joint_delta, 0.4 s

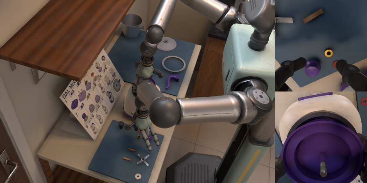R joints 113 20 -113 109 -69 15 111, 477 -64 191, 0 0 -100, 39 92 0, 97, tips 0 -56 145, 23 55 147, 0 59 147, -23 54 147. L joints 107 28 -127 113 -57 2 -55, 465 147 80, 0 -1 -100, 70 -72 1, 44, tips 0 32 145, 23 -102 129, 0 -30 146, -23 -102 129. Torso joints 811. Base. Camera 427 989 1291, 5 -67 -74, -99 -13 5

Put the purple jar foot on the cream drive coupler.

R498500499499501498499505t500497501i500503500m500503500r500503500 L500500500500500500500501t500500500i500500500m500500500r500501500 B500500500
